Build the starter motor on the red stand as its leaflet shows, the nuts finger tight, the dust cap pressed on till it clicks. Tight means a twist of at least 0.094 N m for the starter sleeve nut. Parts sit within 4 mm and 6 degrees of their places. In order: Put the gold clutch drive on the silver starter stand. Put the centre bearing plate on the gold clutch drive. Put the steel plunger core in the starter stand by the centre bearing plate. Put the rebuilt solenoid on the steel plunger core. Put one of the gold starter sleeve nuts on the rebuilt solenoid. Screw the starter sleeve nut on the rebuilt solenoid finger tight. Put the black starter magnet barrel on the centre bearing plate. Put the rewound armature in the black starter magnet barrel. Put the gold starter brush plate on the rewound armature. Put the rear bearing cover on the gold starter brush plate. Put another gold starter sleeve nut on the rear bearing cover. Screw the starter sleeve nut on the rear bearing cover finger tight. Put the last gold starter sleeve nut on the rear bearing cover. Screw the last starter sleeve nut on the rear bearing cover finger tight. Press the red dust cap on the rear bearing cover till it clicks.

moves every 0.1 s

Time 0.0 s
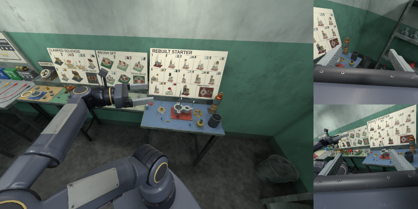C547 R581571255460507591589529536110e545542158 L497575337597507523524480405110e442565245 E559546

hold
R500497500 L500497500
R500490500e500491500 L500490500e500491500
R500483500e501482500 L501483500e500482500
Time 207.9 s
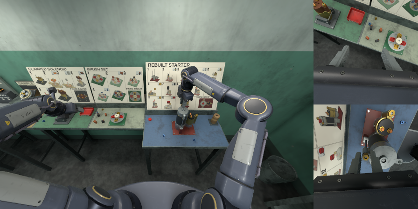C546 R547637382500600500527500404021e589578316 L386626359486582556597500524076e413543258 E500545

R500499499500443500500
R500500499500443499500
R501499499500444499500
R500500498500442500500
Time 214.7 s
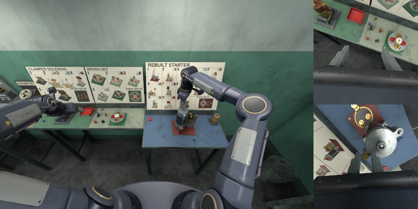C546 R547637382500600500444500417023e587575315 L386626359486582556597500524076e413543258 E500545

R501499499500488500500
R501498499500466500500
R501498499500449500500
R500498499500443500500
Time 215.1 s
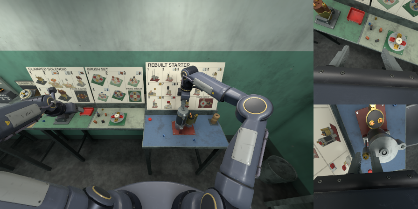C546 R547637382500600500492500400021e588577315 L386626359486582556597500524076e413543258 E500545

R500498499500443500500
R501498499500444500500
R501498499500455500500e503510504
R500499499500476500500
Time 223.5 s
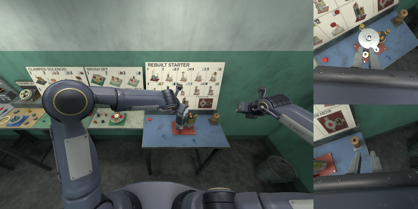C546 R623626357515582555596500473021e618564247 L539626363538578550579500439012e453549301 E500545

L524509489500501499500
L509510495
L500507498
hold
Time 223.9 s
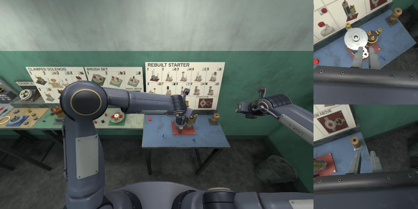C546 R623626357515582555596500473021e618564247 L546630360539578549579500438012e458550302 E500545

hold
L499499499
L499499500
L501500502
L503501505
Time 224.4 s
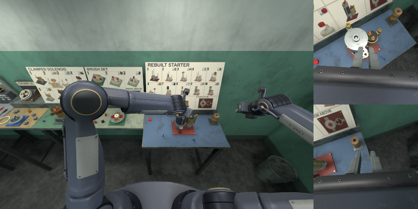C546 R623626357515582555596500473021e618564247 L546630360539578549579500438012e459550302 E500545

L504503506501500500500
L503505506
L501506503
L500505501
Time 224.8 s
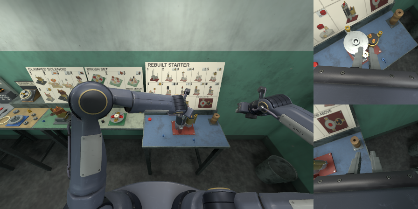C546 R623626357515582555596500473021e618564247 L548632363539577550579500438012e461552304 E500545

L499505499
L499505499
L499504499
L499503499
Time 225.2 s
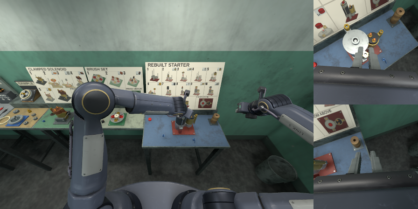C546 R623626357515582555596500473021e618564247 L548635363539577550579500438012e462553305 E500545

hold
hold
L499501499500500500510
L499501499500500500509
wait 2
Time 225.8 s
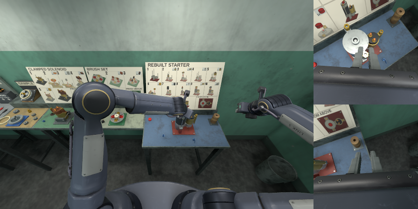C546 R623626357515582555596500473021e618564247 L548635363539577550579500438019e462553305 E500545

hold
hold
L499499499499500501500
L499498500494500505500
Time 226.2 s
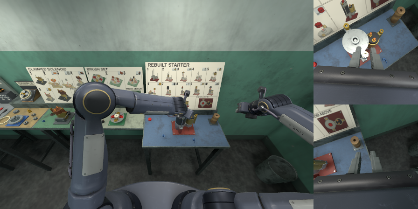C546 R623626357515582555596500473021e618564247 L548635363538579549579501438021e462553305 E500545

L499499501489500509500
L499500500485500511500
L499501498485500512500
L499500497485500512500
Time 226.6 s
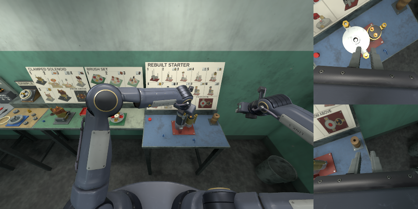C546 R623626356515582555596500473021e618564247 L548635363524592532579501438021e464560311 E500545

L498500496485500512500
L497501496485500511500
L496501496485500511500
L496501496485500512500
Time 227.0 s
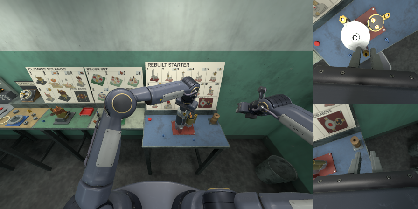C546 R623626356515582555596500473021e618564247 L547636362508599511579500438021e473567316 E500545

L497501495486497511500
L497501496490480506500
L498500498496463502500
L498499499500452500500e508496494
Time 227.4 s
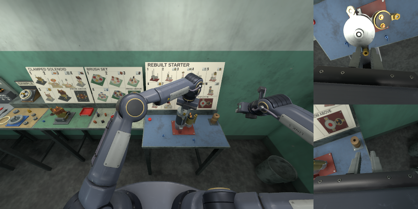C546 R623626356515582555596500473021e618564247 L546636361500600500595500469021e481573317 E500545

L499499499501451500500e505497496
L499499499501452500500
L499500499500451500500
L499499499500450500500e500502501
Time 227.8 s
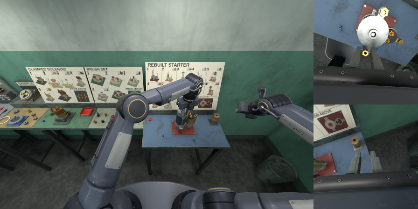C546 R623626356515582555596500473021e618564247 L546636361499600500593500537021e483572315 E500545

Re503503500 L499499499500451500500
L498499499501451500500
L499499499501451500500e500502501
L499499498501451499500
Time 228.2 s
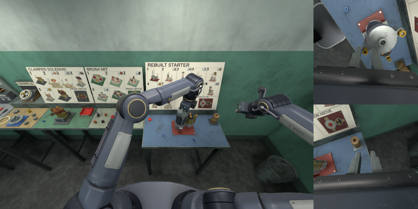C546 R623626357515582555596500473021e619564247 L546636361499600501548500588021e482572316 E500545

L498500499500453499500
L499499499500470500500
L500498499500489500500
L499499499500498500500
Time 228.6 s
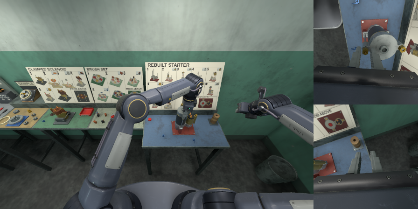C546 R623626356515582555596500473021e619564247 L546636361499600501514500599021e483572315 E500545

L498499499500500500479
hold
hold
hold
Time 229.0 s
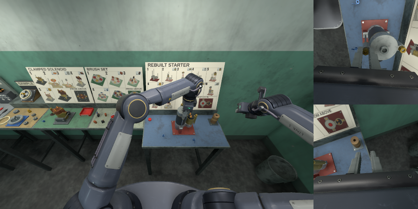C546 R623626356515582555596500473021e619564247 L546636361499600500514500599013e483572315 E500545

hold
hold
L500500500500503500500
L500500500500522500500
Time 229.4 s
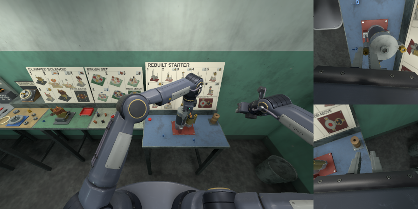C546 R623626357515582555596500473021e619564247 L546636361499600500518500598012e483572315 E500545

L500500500500542500500
L499500500500553499500
L499500500500555499500
L499500500500557500500
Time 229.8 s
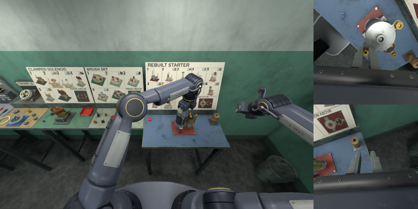C546 R623626357515582555596500473021e619564247 L546636361499600500573500568012e481574317 E500545

L499500500500556500500
L499500500500557500500
L499500500500557500500
L499500500500557500500
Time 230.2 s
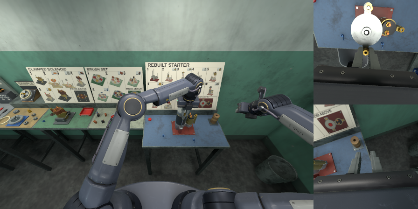C546 R623626357515582555596500473021e619564247 L546636361499600500599501486012e480576320 E500545

L499500500500555500500
L499500500500556500500
L499500500500556500500
L499500500500555500500
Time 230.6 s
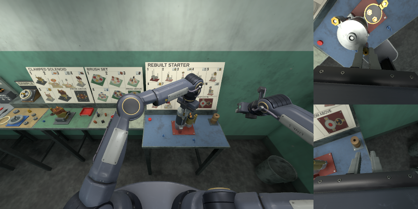C546 R623626357515582555596500473021e619564247 L546636361499600501561501421012e479579321 E500545

L499500500499556500500
L499500500499557500500
L499500500500556500500
L499500500500557500500e500503501
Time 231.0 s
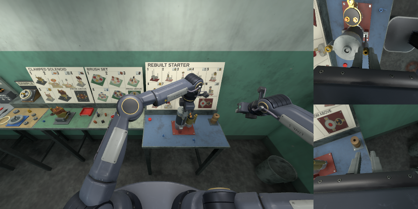C546 R623626357515582555596500473021e619564247 L546636361499600500497500400012e478581323 E500545

L499500500500557500500
L499500500500557500500
L499500500500557500500
L499500500500557500500
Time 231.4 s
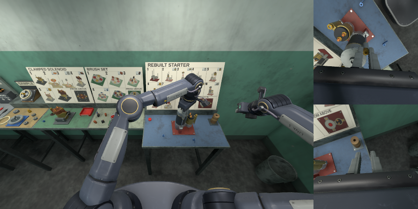C546 R623626357515582555596500473021e619564247 L546636361499600500426500432012e478582324 E500545

L499500500500557500500
L499500500500556500500
L499500500500556500500
L499500500500556500500
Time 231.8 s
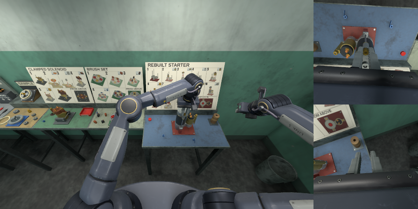C546 R623626357515582555596500473021e619564247 L546636361500600501401499515012e477585325 E500545

L499500500500552500510
L499500500500535500509
hold
hold
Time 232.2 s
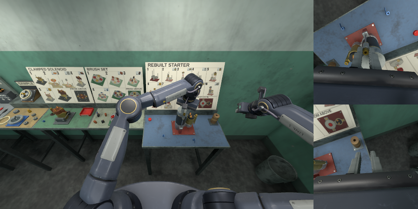C546 R623626357515582555596500473021e619564247 L546636361500600501415499552015e476586326 E500545

hold
L499499499
hold
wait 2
L499499499500478500500
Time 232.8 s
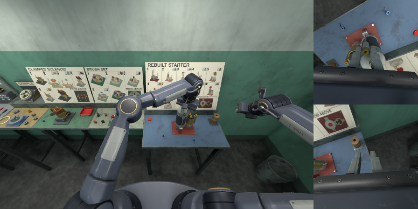C546 R623626356515582555596500473021e619564247 L546637361500600501413499550021e477586325 E500545

L499499499500456500500
L499499499500445500500
L499499499500443499500
L499499499501442499500
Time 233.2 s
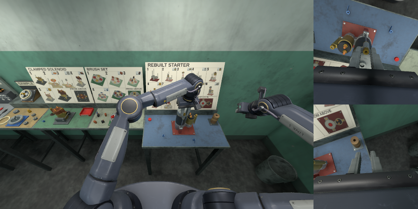C546 R623626356515582555596500473021e619564247 L546637361500600500403500475021e477585325 E500545

L499499498501443500500
L499499498500443500500
L499499499500443499500
L499499499500443499500
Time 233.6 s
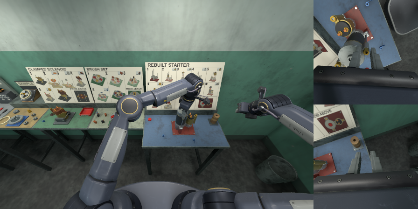C546 R623626356515582555596500473021e619564247 L546637361500600500451500413021e477583324 E500545

L499499499501443500500
L499499499501444500500e504493495
L499499499500444500500
L499499499500442499500
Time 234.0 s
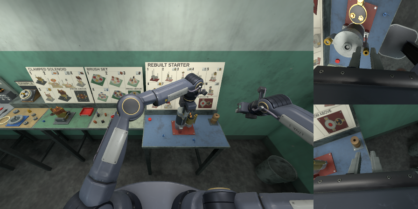C546 R623626356515582555596500473021e619564247 L546636361499600500518500402021e478580322 E500545

L499499499501443499500
L498499499501443500500
L498499498500444500500
L499499499500444500500
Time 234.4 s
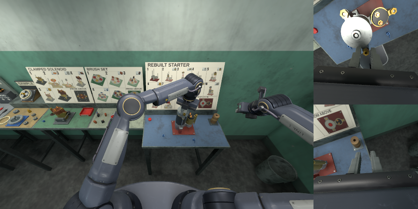C546 R623626356515582555596500473021e619564247 L546636361500600500589501454021e479578321 E500545

L499499499500444500500
L499499499501442500500
L499499499501442500500
L499499498501443499500e505492494
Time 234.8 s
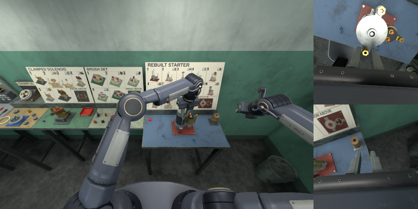C546 R623626356515582555596500473021e619564247 L546636361499600500597501523021e480576319 E500545

L499499499500443499500
L499499499500444500500
L499500499500444500500
L499500499501444500500
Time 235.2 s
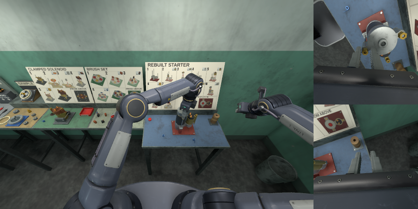C546 R623626356515582555596500473021e619564247 L546637361500600500543500590021e482573317 E500545

L498499499501446500500
L499499499500465500500
L499499499500486500500
hold
